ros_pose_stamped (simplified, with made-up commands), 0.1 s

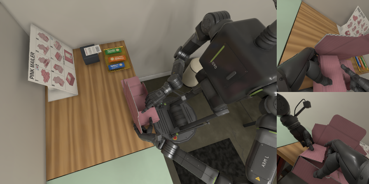R 380 13 893, 46 29 -83, 83 18 53, 69, tips 15 -9 123, 15 106 124, 6 44 75, -10 40 66, -22 39 59. L 444 70 869, -13 -91 -39, -92 -3 38, 63, tips 15 8 123, 16 -97 126, 7 -43 74, -10 -40 66, -21 -39 59. Base. Camera 561 226 1665, -17 -40 -90, -96 29 6
right_pose: {position: {x: 0.3804, y: 0.0129, z: 0.8925}, orientation: {x: 0.583, y: 0.760, z: 0.270, w: 0.099}}
right_gripper: {position: 0.0688}
right_thumb: {thumb_x: 0.0154, thumb_y: -0.0092, thumb_z: 0.1227}
right_index: {index_x: 0.0151, index_y: 0.1057, index_z: 0.1236}
right_middle: {middle_x: 0.0061, middle_y: 0.0436, middle_z: 0.0746}
right_ring: {ring_x: -0.0101, ring_y: 0.0399, ring_z: 0.0660}
right_little: {little_x: -0.0216, little_y: 0.0389, little_z: 0.0594}
left_pose: {position: {x: 0.4437, y: 0.0705, z: 0.8689}, orientation: {x: 0.667, y: -0.500, z: 0.264, w: 0.484}}
left_gripper: {position: 0.0629}
left_thumb: {thumb_x: 0.0152, thumb_y: 0.0078, thumb_z: 0.1232}
left_index: {index_x: 0.0155, index_y: -0.0966, index_z: 0.1259}
left_middle: {middle_x: 0.0065, middle_y: -0.0435, middle_z: 0.0744}
left_ring: {ring_x: -0.0104, ring_y: -0.0399, ring_z: 0.0663}
left_little: {little_x: -0.0213, little_y: -0.0387, little_z: 0.0594}
base: {forward: 0.0000, left: 0.0000, turn_left: 0.000}

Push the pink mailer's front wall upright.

right_pose: {position: {x: 0.3808, y: 0.0129, z: 0.8927}, orientation: {x: 0.583, y: 0.760, z: 0.270, w: 0.099}}
right_gripper: {position: 0.0674}
right_thumb: {thumb_x: 0.0150, thumb_y: -0.0078, thumb_z: 0.1228}
right_index: {index_x: 0.0149, index_y: 0.1066, index_z: 0.1233}
right_middle: {middle_x: 0.0061, middle_y: 0.0436, middle_z: 0.0745}
right_ring: {ring_x: -0.0102, ring_y: 0.0400, ring_z: 0.0660}
right_little: {little_x: -0.0211, little_y: 0.0389, little_z: 0.0601}
left_pose: {position: {x: 0.4435, y: 0.0713, z: 0.8666}, orientation: {x: 0.667, y: -0.504, z: 0.265, w: 0.481}}
left_gripper: {position: 0.0594}
left_thumb: {thumb_x: 0.0105, thumb_y: 0.0053, thumb_z: 0.1232}
left_index: {index_x: 0.0149, index_y: -0.0953, index_z: 0.1257}
left_middle: {middle_x: 0.0065, middle_y: -0.0435, middle_z: 0.0745}
left_ring: {ring_x: -0.0104, ring_y: -0.0399, ring_z: 0.0664}
left_little: {little_x: -0.0209, little_y: -0.0388, little_z: 0.0595}
base: {forward: 0.0000, left: 0.0001, turn_left: 0.000}
